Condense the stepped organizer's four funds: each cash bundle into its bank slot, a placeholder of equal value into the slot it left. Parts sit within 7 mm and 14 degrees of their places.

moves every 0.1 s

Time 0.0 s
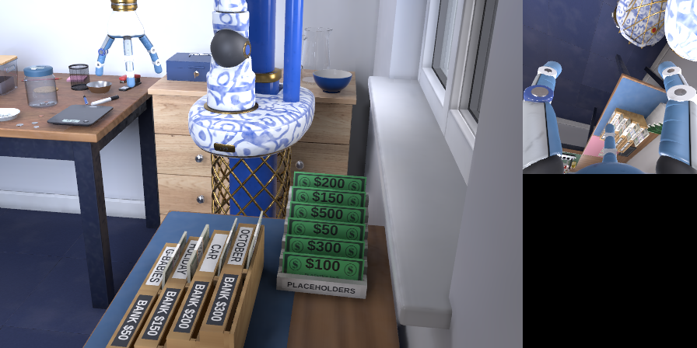C523 R419583591500600499596500473142t500418647i571541647m429541647e471495649

hold
R501504496t500506500i495497500m505497500
R504510490500499500500t500512500i490494500m510494500
R507518482499498500500t500511500i490494500m510494500
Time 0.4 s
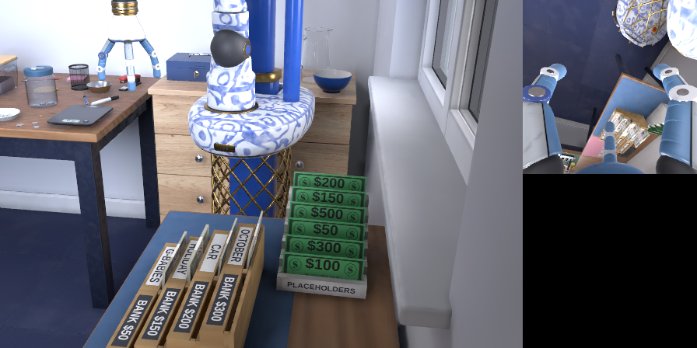C523 R420586588500600499597500474129t500427647i563536647m437536647e470495647

R509526475499497500500t500509499i491495499m509495499
R511532470499497500500t500506500i491495500m509495500
R512534467499497500500t500505500i490495500m510495500
R512533468498497501500t500506500i490494500m510494500
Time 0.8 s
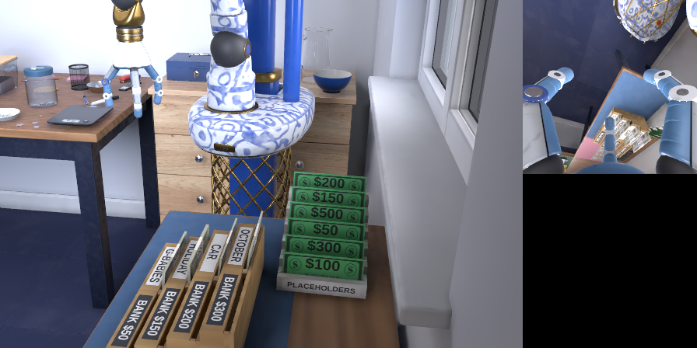C523 R425599575500600499598500478106t500435647i552530647m448530647e467497636

R511531470498497501500t500507500i490494500m510494500
R509524476t500508500i490494500m510494500
R506517483499498500500t500508500i490494500m510494500
R503509491t500508500i490494500m510494500
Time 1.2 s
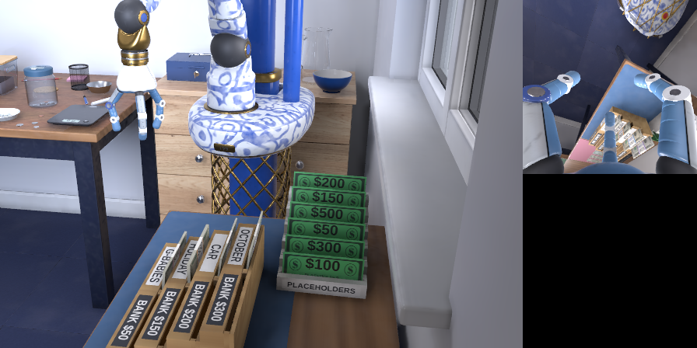C523 R428609566499600498598500481081t500445647i540523647m460523647e464501625

Rt500508500i490494500m510494500
R501500499499500500500t500508500i489494500m511494500
Rt500511500i489494500m511494500
Rt500512500i489494500m511494500
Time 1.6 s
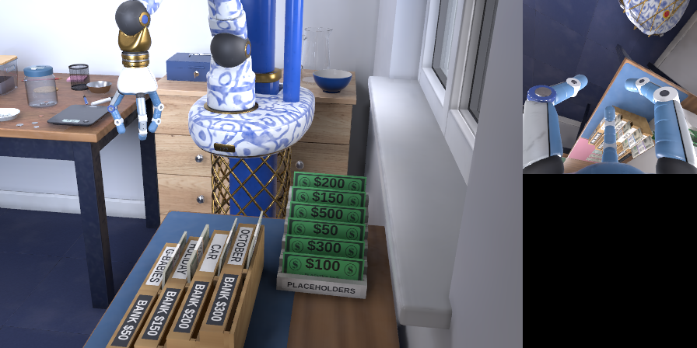C523 R428609565499600497598500482058t500455647i529517647m471517647e464501624

Rt500512500i489494500m511494500
Rt500512500i495497500m505497500
Rt500513500i495497500m505497500
Rt500513500
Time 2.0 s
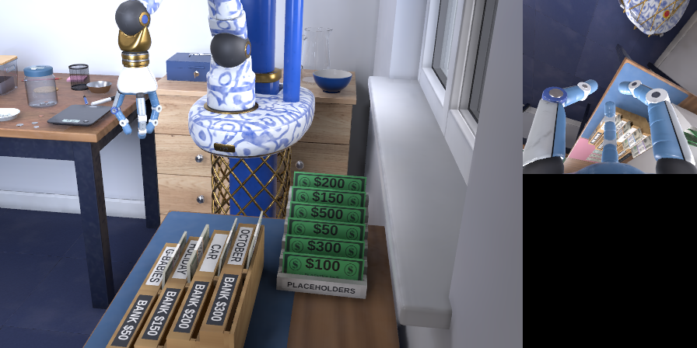C523 R428609565499600497598500482034t500471647i520512647m480512647e464501624

Rt500503498i493496497m507496497
Rt500502500i499499500m501499500
Rt500503500 B505505500
Ri502501501m498501501 B514512500
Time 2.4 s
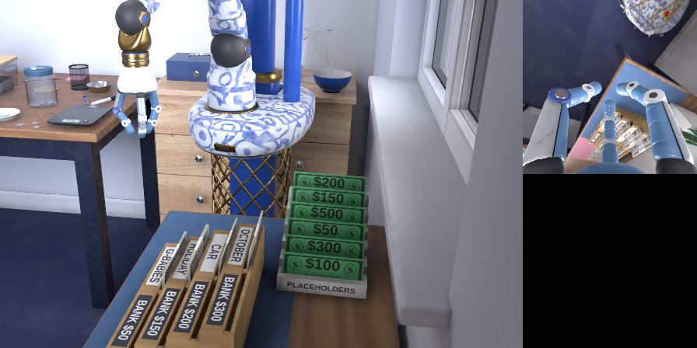C523 R429609564499600496598500481025t500478647i517510647m483510647e465501624

B523521500
B531528500
R500500500 B536534499
B539536499
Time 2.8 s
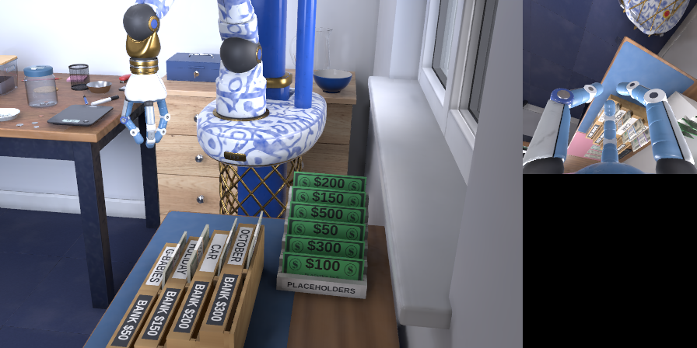C523 R436609549499600497598500481024t500480646i518510647m482510647e472501609

B541537500
B539536500
B535532500
B528526500
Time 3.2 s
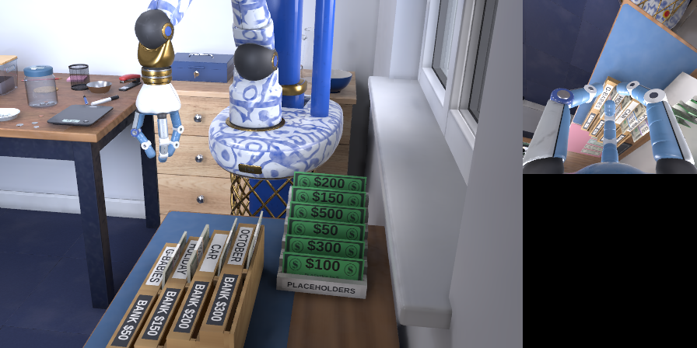C523 R447609527499600497598500481024t500480646i518510647m482510647e482501588

B520518500
B510509500
hold
hold
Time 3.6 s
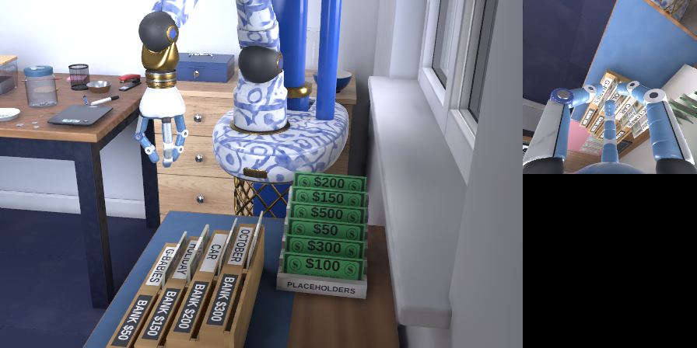C523 R449609523499600497598500481024t500480646i518510647m482510647e486501582

hold
hold
R503504492
R507509482500499500500
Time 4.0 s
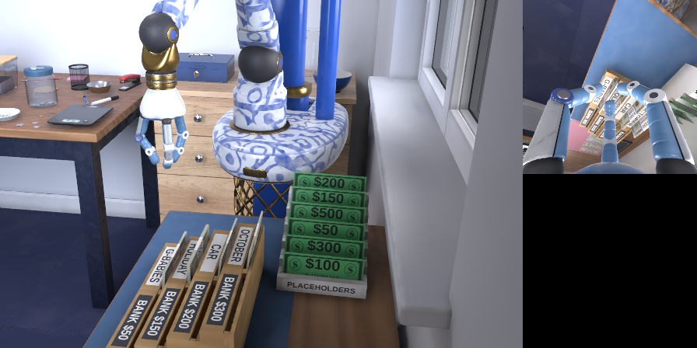C523 R450610520499600497598500482024t500480646i518510647m482510647e485501581

R511518471500498500500
R514525464499498500500
R515530461499498500500
R515533462499498500500
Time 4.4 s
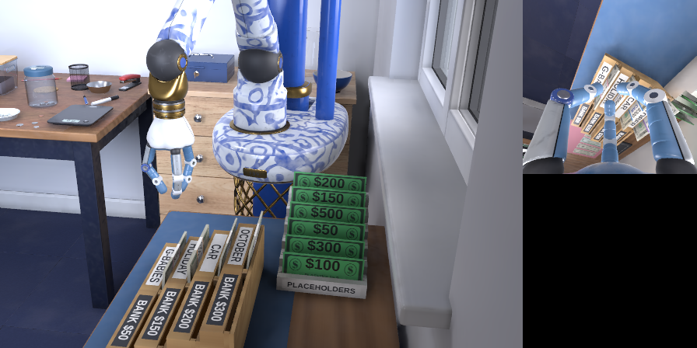C523 R455620507500600497599500484024t500480646i518510647m482510647e484508568

R512536470498498501500
R508535480498498501500
R504527490
R501518497499499500500
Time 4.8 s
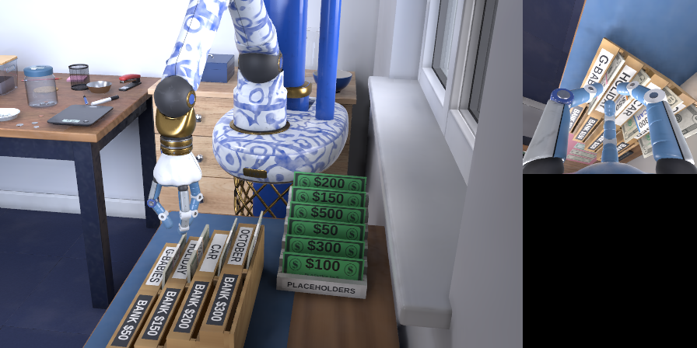C523 R459635497499600495599500487024t500480646i518510647m482510647e483517556

R500508500
hold
hold
hold
hold
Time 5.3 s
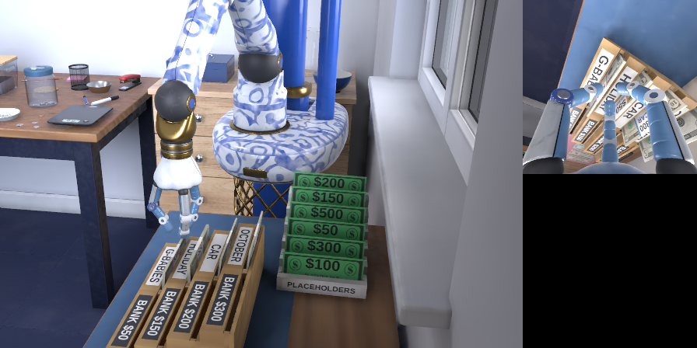C523 R459636497499600495599500487024t500480646i518510647m482510647e483518555

R501506500
R502513499t500502500i497498500m503498500
R502518498t500505500i495497500m505497500
R501518499
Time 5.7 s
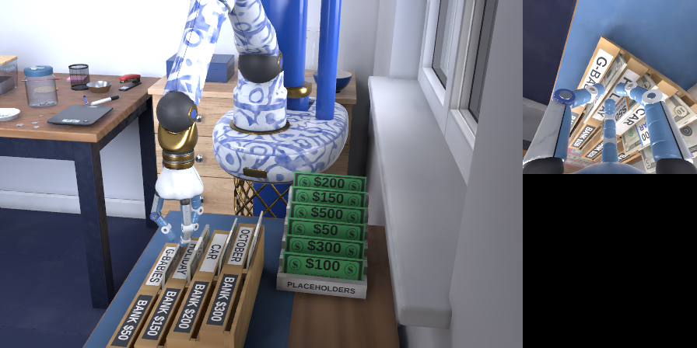C523 R460642497499600495599500487017t500483646i515508647m485508647e482520553

R500514500t500505500i495497500m505497500
R500509500t500505500i495497500m505497500
R500504500t500505500i495497500m505497500
Rt500499500i495497500m505497500
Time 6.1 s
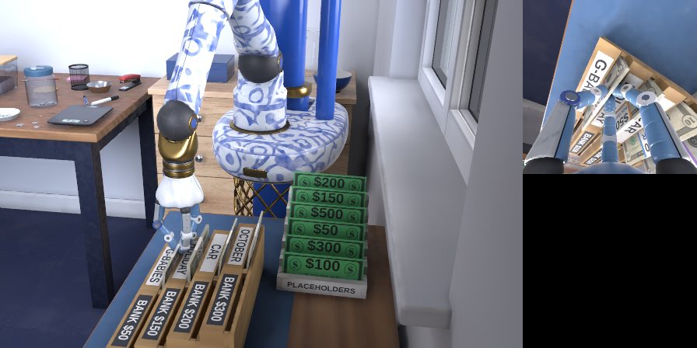C523 R460645497499600495599500487007t500487647i510506647m490506647e481523551

Ri495497499m505497499
Ri494496499m506496499
Rt500511496i489494493m511493493
Rt500520490i480488484m520488484
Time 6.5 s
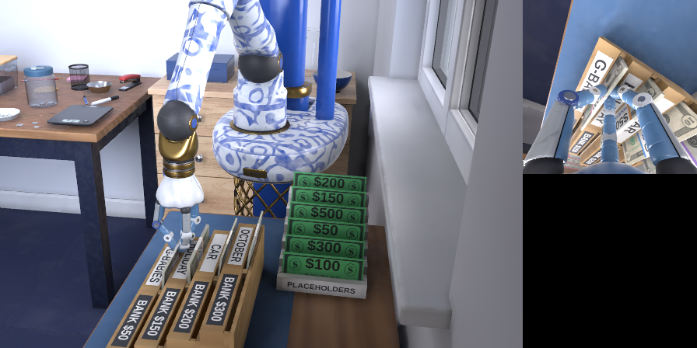C523 R460645497499600495599500487002t500487647i506503647m494503647e481523551

Rt500525485i473485475m527485475
Ri474485477m526485477
R500498500t500523486
R500490500
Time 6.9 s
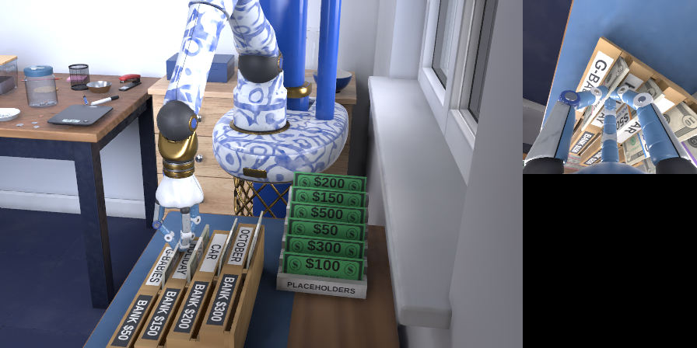C523 R460645497499600495599500487000t500488646i505503646m495503646e481523551

R500480500
R501468499500500499500e507485513
R502460495
R507460483500500499500
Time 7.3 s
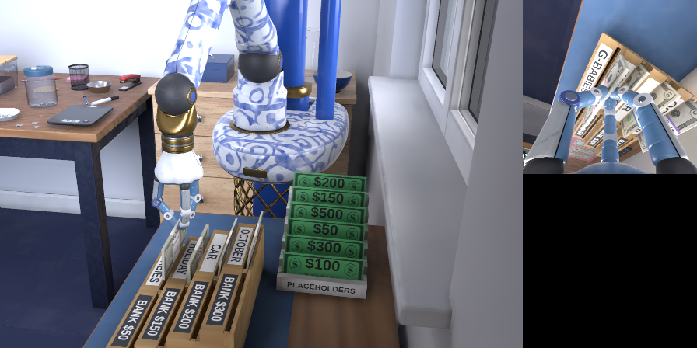C523 R461631495500600494599499487000t500488646i505503646m495503646e484517556

R512465470500500499500
R517475459500500499500
R519485454500500498500
R520490450
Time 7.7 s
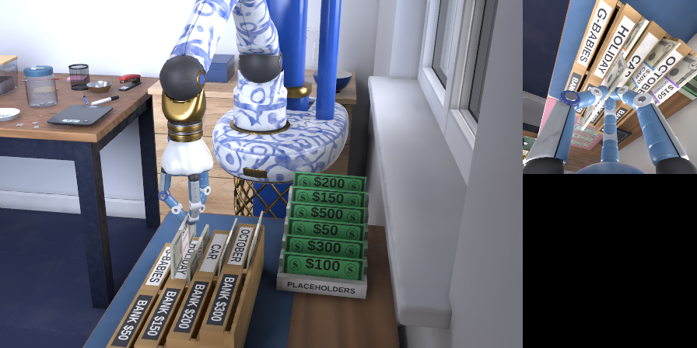C523 R468621477502600495599497487000t500489646i505503646m495503646e487520552

R520491450499500499500
R520491450499500499500
R519494452499500498500
R516506460
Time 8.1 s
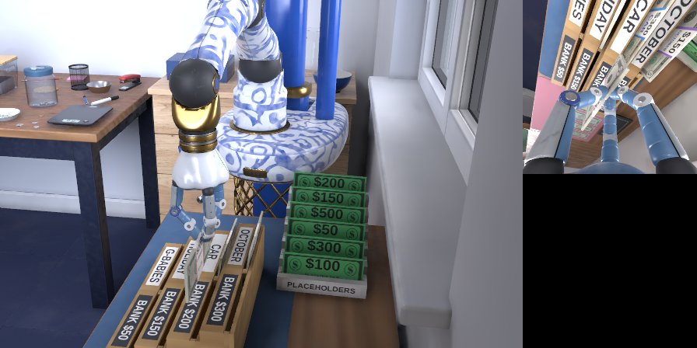C523 R476618459504600495599496487000t500489646i505503646m495503646e488536540

R512517471498500499500
R506519484
R501514494
R500507499
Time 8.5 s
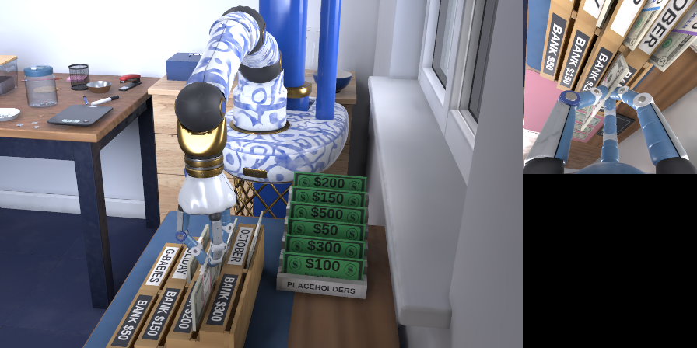C523 R479625451504600494599495487000t500489646i505503646m495503646e489548534

R500503500
hold
hold
hold
R499500501
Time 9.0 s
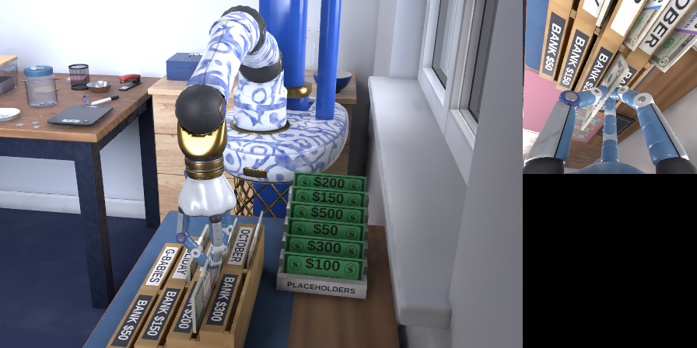C523 R479626451504600494599495487000t500489646i505503646m495503646e489547534

R499503501499500500500
R499505501
R500505501499500500500
R500505500
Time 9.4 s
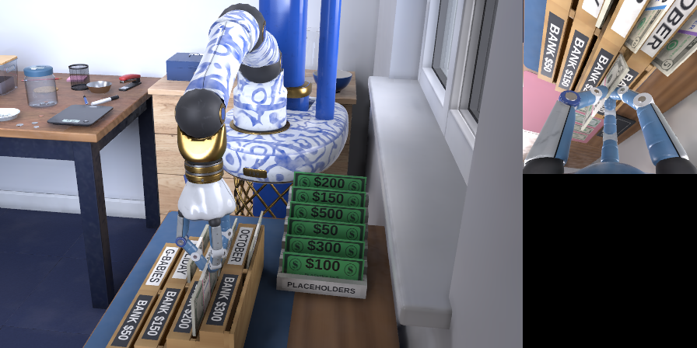C523 R479628451505600493599495487000t500489646i505503646m495503646e489547534

R500504500
R500505500
R500505500
R500505500
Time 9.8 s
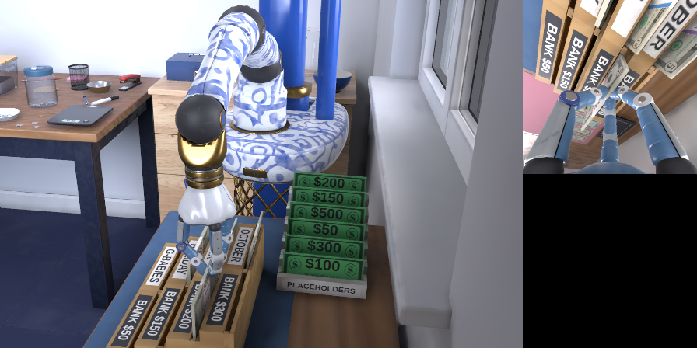C523 R479630451505600492599495487000t500489646i505503646m495503646e489547534

R500505500
R500506500
R500506500
R500505500
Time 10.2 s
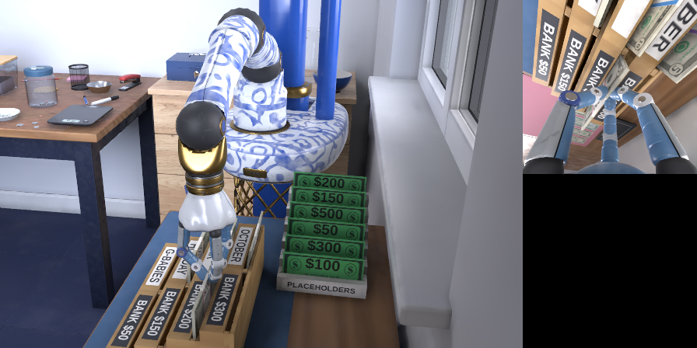C523 R479633451505600492599495487000t500489646i505503646m495503646e489548533

R500504500
R500505500
R500505500
R499505500
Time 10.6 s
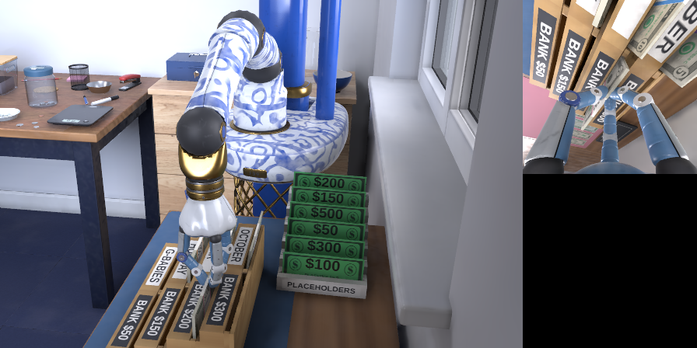C523 R479635451505600493599495487000t500489646i505503646m495503646e488550533

R499504500
R500502500
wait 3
Rt500513493i485491489m515491489
R500500500t500501499i498499499m502499499
Rt500499500i501500500m499500500
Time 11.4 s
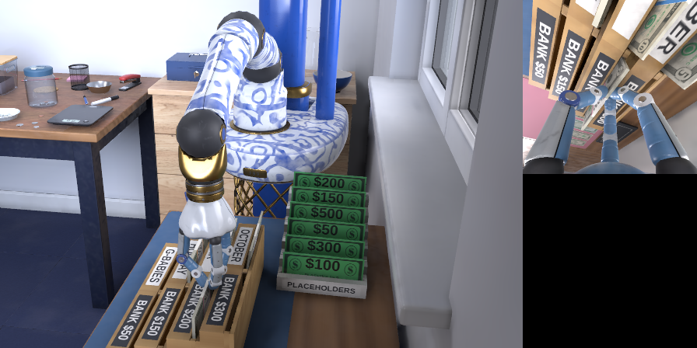C523 R479636451504600492599495487001t500488646i505504646m494504646e488550533

R500500500t500499500i501500500m499500500
Rt500499499i501500499m499500499
Rt500498499i502501499m498501499
Rt500492500i509505500m491505500
R500495501t500490501i510505501m491505501
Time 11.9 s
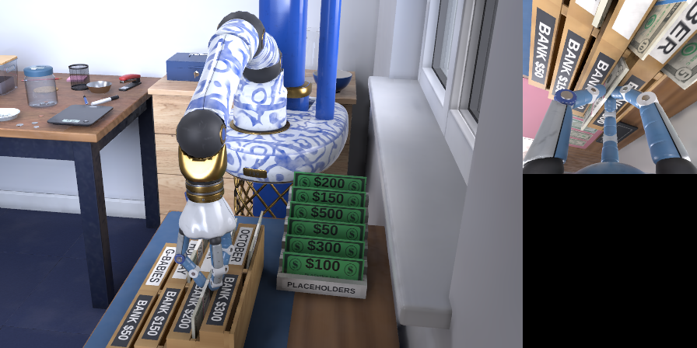C523 R479636451504600492599495487010t500483646i509506646m490506646e488550533

R500485501t500494501m492504501
R499478510500500501500t500500501
R496477528t500503500e506458519
R494482545501500502500
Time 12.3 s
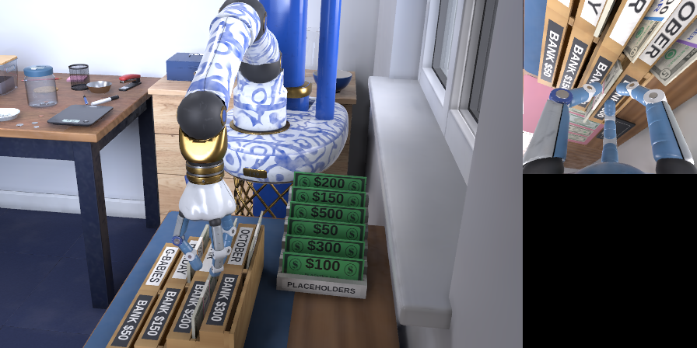C523 R478628456504600492599495487025t500479647i517510647m483510647e490540538

R493489553
R493496555501500502500
R493499557502500502500
R494503553
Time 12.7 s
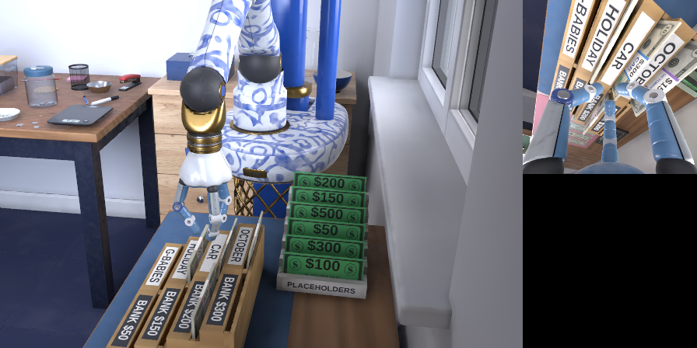C523 R475626480501600492599498487024t500480647i517510647m483510647e491520552

R494509548502500501500
R495513536
R498514520502500501500
R499512507
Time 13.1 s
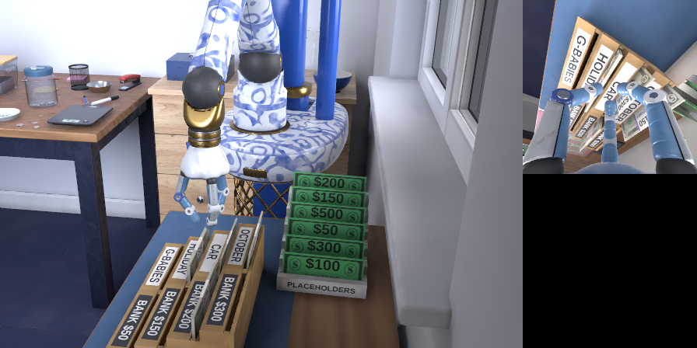C523 R473630495499600494599500487024t500480647i517510647m483510647e490514558

hold
R500501500
hold
R500500500
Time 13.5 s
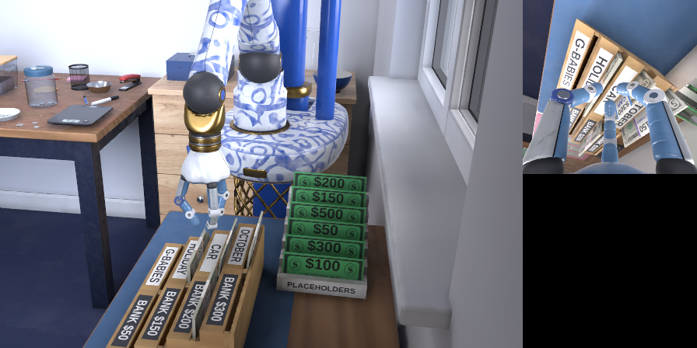C523 R473632495499600495599500487024t500480647i517510647m483510647e490515557

hold
hold
R498506500
R496512500t500503500i497498500m503498500
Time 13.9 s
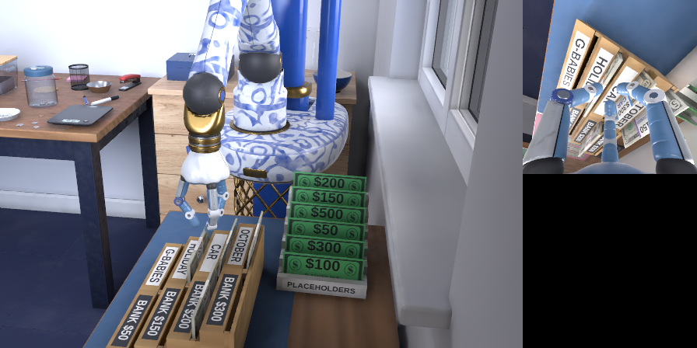C523 R472633496499600495599500487024t500480647i517510647m483510647e490516557

R496515500500499500500t500505500i495497500m505497500
R498516500t500505500
R499513500t500505500i495497500m505497500
R499508500t500505500i495497500m505497500
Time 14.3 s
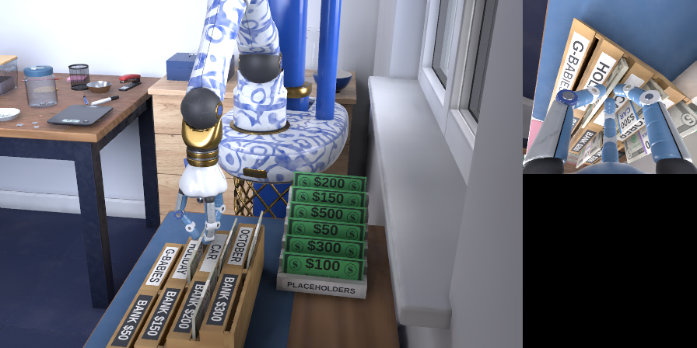C523 R471639495499600495599500488014t500485647i513508647m487508647e488519553

R500504501t500505500i495497500m505497500
Rt500499500i495497500m501499500
Rt500499499i495496499m500499499
Rt500503499i498498499m503498499
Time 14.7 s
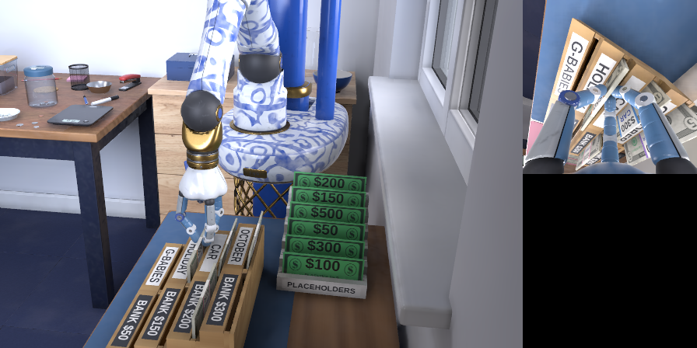C523 R471640496499600495599500488008t500486647i508506648m490506647e488519553

Rt500513495i488492492m514492492
Rt500521490i479487483m523486484
Rt500525485i473483476m527483477
Rm525483478
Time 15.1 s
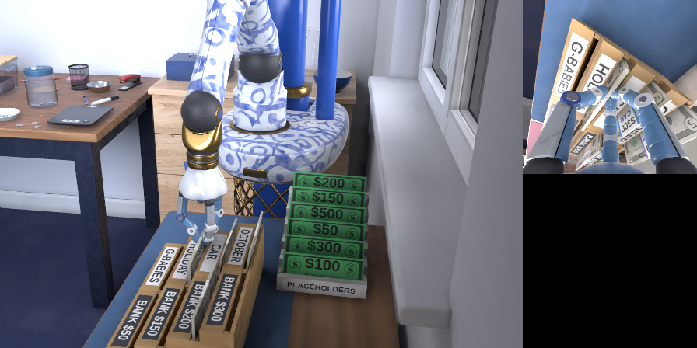C523 R471641496499600495599500488001t500489647i505505646m495505645e488519553

R500498500m525483479
R500491500i475483478
R500483500
R500472499
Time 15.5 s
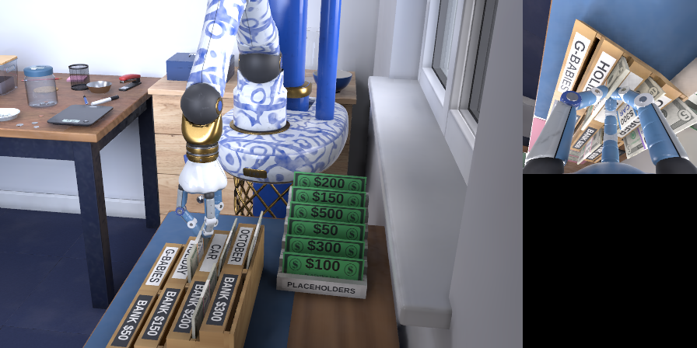C523 R471637496499600495599500488001t500489647i505505646m495505646e488517555

R498465497e506487514
R494465486
R489473474
R483488463500501500500
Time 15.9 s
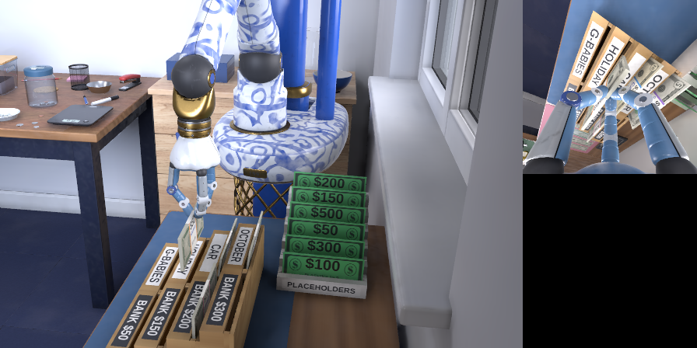C523 R468622488499600495599500488001t500489647i505505646m495505646e489515557

R481502458
R480509456
R480510455
R480511455499500501500
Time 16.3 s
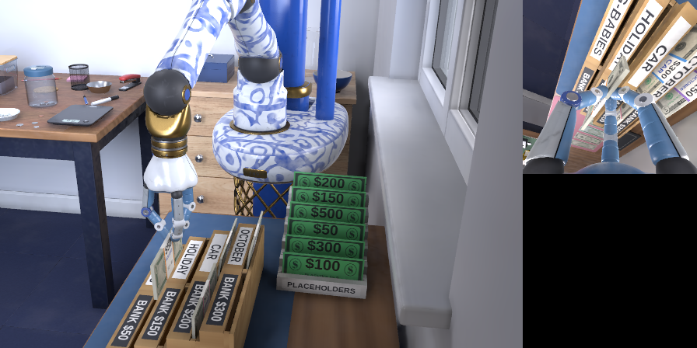C523 R461625471499600496599500487001t500489647i505505646m495505646e484529545

R481512456
R484517464
R488522474
R494520486i476482478m524483479
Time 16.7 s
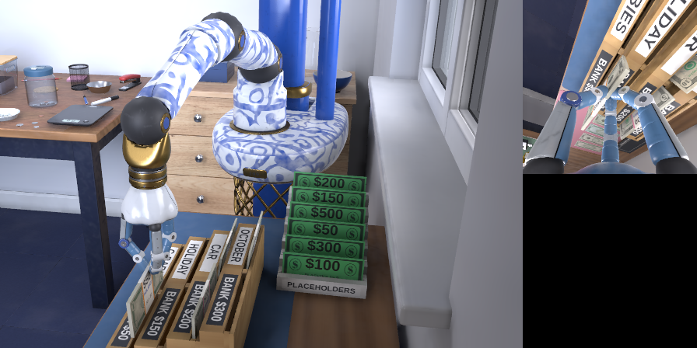C523 R454632456498600496599501487001t500489647i505505646m495505646e478551535

R498514495
R499507499
hold
hold
Rt501524485m523483480
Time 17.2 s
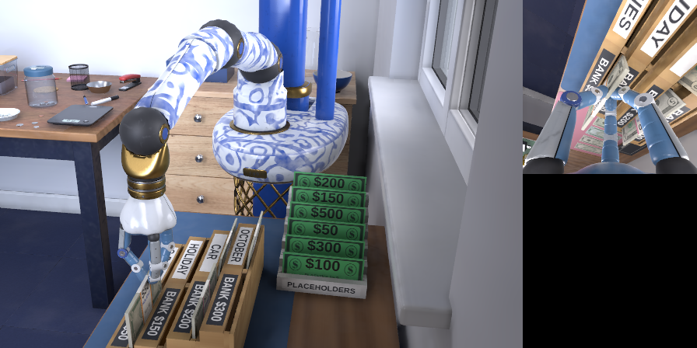C523 R453636455498600495599501487001t500489647i505505646m495505645e478554534

hold
hold
R500501500499500501500
R500503500498500502500
R500504501498500502500
